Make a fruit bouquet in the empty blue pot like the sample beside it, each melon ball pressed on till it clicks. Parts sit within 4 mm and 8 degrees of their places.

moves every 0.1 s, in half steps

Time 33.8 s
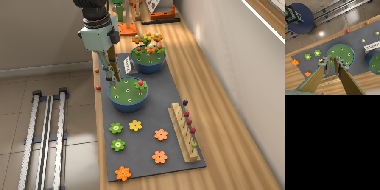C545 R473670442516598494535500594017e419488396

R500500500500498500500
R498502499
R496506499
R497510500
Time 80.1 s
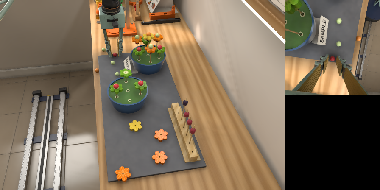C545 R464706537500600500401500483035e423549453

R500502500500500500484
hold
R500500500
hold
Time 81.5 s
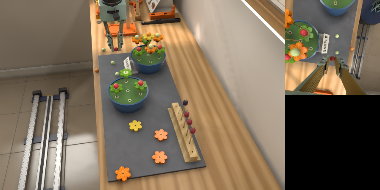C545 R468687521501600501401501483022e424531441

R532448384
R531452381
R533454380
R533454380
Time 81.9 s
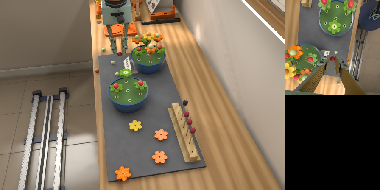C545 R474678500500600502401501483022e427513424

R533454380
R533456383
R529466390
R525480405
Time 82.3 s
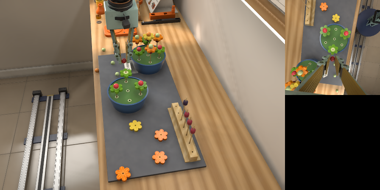C545 R481668472500600502401500483022e429500408

R516504439
R509524469
R503522490
hold
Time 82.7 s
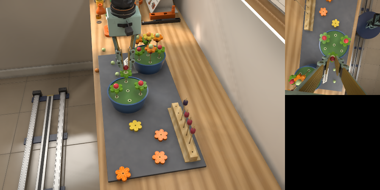C545 R483671466500600501401500483022e431500404

R500500500
hold
R500502500
hold
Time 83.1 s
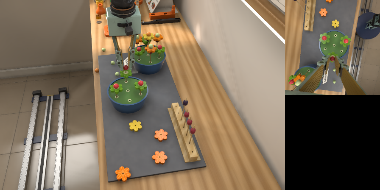C545 R483671466500600500401500483022e431500405

R500504500
R500510500
R500514500
R500516500
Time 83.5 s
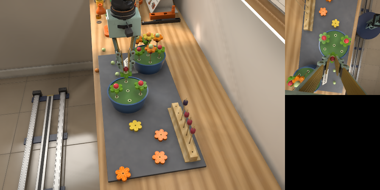C545 R483673466500600500401500483022e432501406

R500514500
R500512500
R500508500
hold
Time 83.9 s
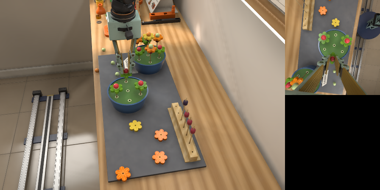C545 R483675466500600500401500483022e433502407

hold
hold
R500500500500500500507
hold
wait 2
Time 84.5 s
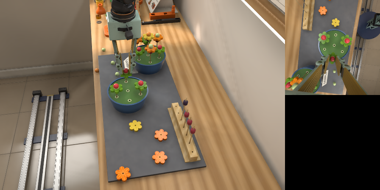C545 R483675466500600500401500483029e433502407

R500498500
R500482500
R500466500
R500472500
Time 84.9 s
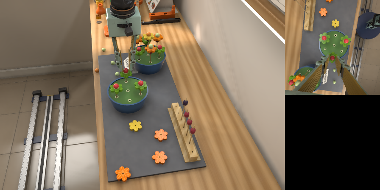C545 R483672466500600500401500483029e431500405

R500492500
hold
hold
R500500500500500500471
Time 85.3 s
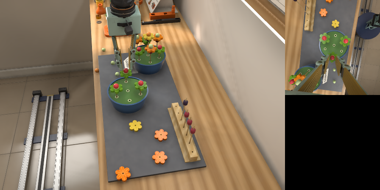C545 R483671466500600500401500483029e431500405

hold
hold
hold
hold
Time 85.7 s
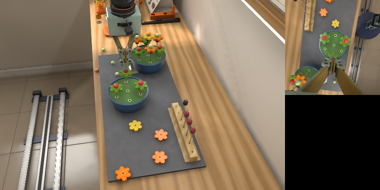C545 R483671466500600500401500483000e431500405

hold
hold
R500506500
R500514500
R500520500
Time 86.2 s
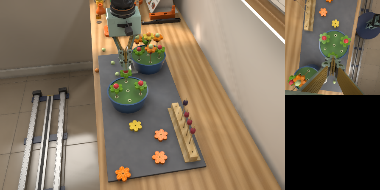C545 R483671466500600500401500483000e432500405

R498518499
R498520499
R498524499
hold
hold
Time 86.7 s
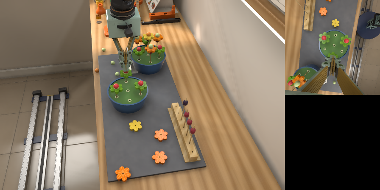C545 R483673466500600500401500483000e432501406

R498514499
R498502499
R503482497
R508460493502502501500
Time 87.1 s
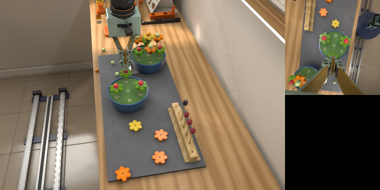C545 R483670466500600500401500483000e431500405

R524440476504504501500
R542438457507508501534
R558456441509510502500
R568478432509512502500
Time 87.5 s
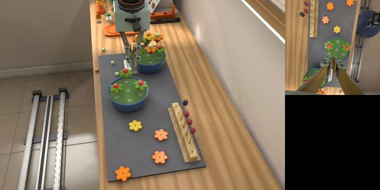C545 R493659456500600506401500489011e432493393

R575494427509512502500
R575496427510512500500
R575496427511512499500
R575498427511512499500
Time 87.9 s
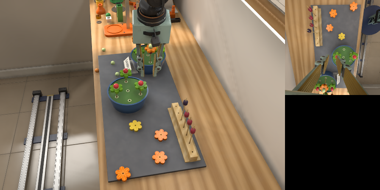C545 R509659440499599514400500498034e440492381

R573498425510514500500
R573498425508514499500
R572498427510512498500
R572498427510512498500
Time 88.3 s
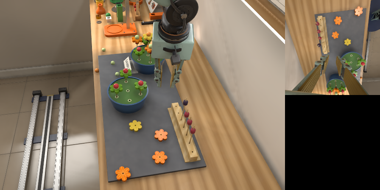C545 R524658424500597523400499507034e449492368

R575498427508514496500
R572504430508512496500
R564524436508510496500
R554544446508510496500
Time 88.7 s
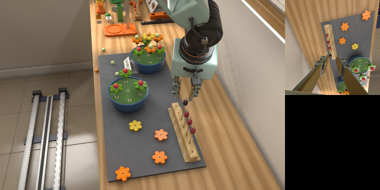C545 R538660411503596529401499515034e458495358

R532554467
R513548484500504497500
R504532498
hold
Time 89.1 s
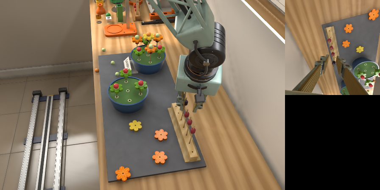C545 R542669406505595530402499518034e465500356

R499500502500500497500
hold
hold
R499526502
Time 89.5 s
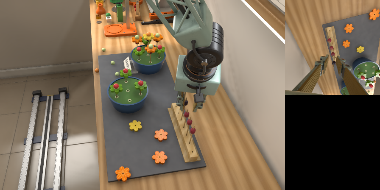C545 R542669406506595531402500518034e464500356

R499552502
R502560501
R500542500
R498522499
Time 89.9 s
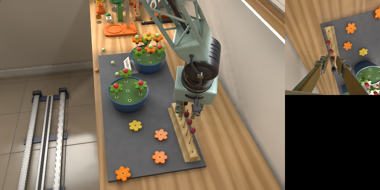C545 R542680407505595531402500518034e470505358

hold
hold
R500498500500500500481
hold
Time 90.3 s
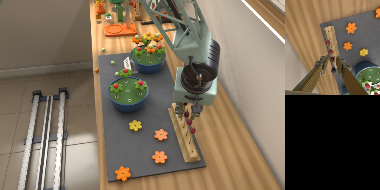C545 R542681407506595531402500518034e470506358

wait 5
R500500500500500500497
hold
hold
hold
hold
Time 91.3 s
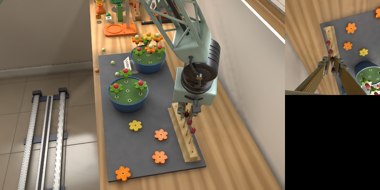C545 R542681407506595531402500518017e470506358

R500480500
R500456500
R496420502
R488400506500498500500
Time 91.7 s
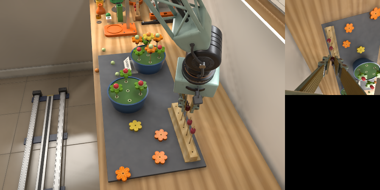C545 R542669407506595531402500518017e465501356

R469396516499494502500
R447412527499490502500
R423446541499486502500
R406474550500482503500
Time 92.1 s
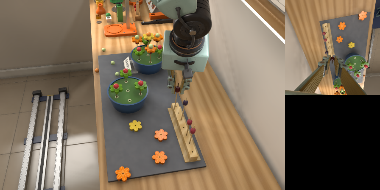C545 R529652414504595530401501510017e450489356

R399502555500480503500
R399520555500480503500
R398528554502480501500
R400532553500480503500
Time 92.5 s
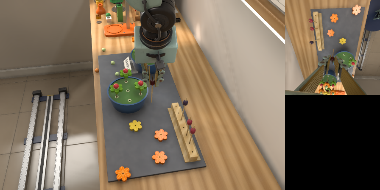C545 R507656425500595530400502496017e441485363

R400534551502480504500
R407532548502482504500
R427524536502486504500
R451514525500490503500
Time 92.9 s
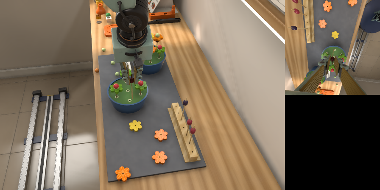C545 R491662434497595530401501485017e437485371

R477508512
hold
hold
hold
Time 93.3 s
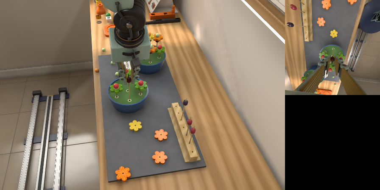C545 R488663435495595530401500483017e436485372

R502504501502500501500
R502508504
R502510504
R502510501
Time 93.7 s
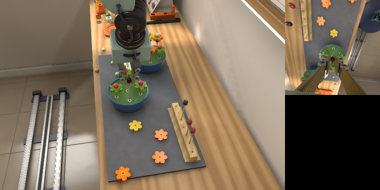C545 R488664436495595530401500483017e437486373

R500516500
R500526500
R498536499
R498542496
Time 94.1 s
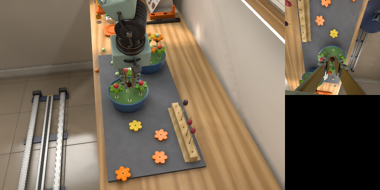C545 R488671436495595530401500483017e441489375

R497536495
R498528496
R500514497
hold
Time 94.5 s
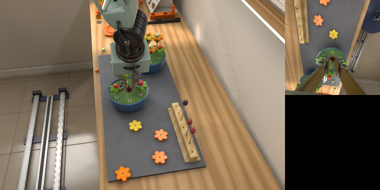C545 R488676435495595531401500483017e444492377

hold
hold
R500500500500500500516
hold
hold
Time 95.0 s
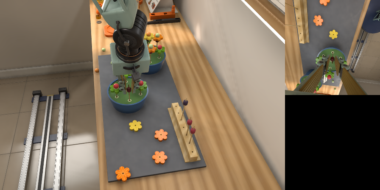C545 R488676435495595531401500483029e444492377

hold
R500492500
R502454501
R500418500
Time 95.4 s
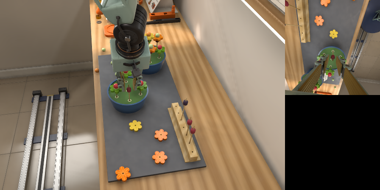C545 R488672435495595531401500483033e442490376

R498434499
hold
hold
hold
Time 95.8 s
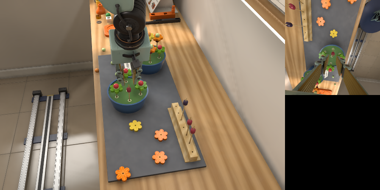C545 R488664435495595531401500483033e437486372

hold
R500500500
R501490498
R504476495
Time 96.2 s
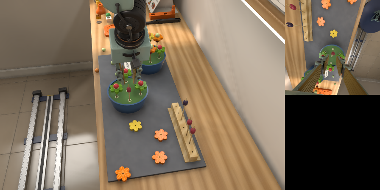C545 R488663435495595531401500483033e436485372

R514476486496504499500
R528494471491508498500
R541520461487512500532
R552540452486516499500
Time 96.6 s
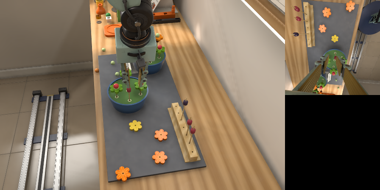C545 R495663428497597525400499490033e437485370

R554552449484516497500
R555556444484516497500
R555554444483518499500
R554554446481518498500
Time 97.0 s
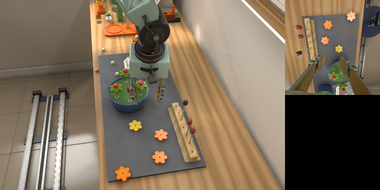C545 R506674416499599515400498503065e448492371

R554558446481516498500
R553564447481516498500
R548576454484516497500
R539592462486512499500
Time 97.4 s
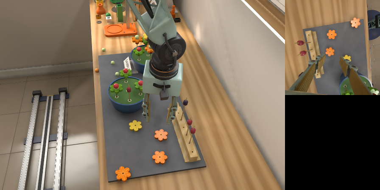C545 R517689406499600504401498514065e460503373

R527590473490508497500
R513572487
R501542496
R498518499
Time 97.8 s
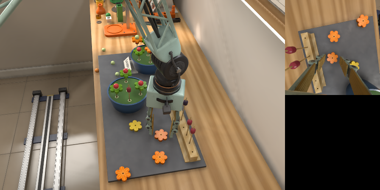C545 R520702403500600501401500517065e470513377

R500504500498500499500
hold
hold
R497514500
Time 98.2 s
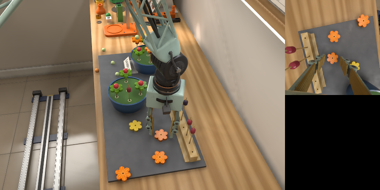C545 R520702403500600500401500517065e470514377

R499524502
R500522500500500500480
hold
hold
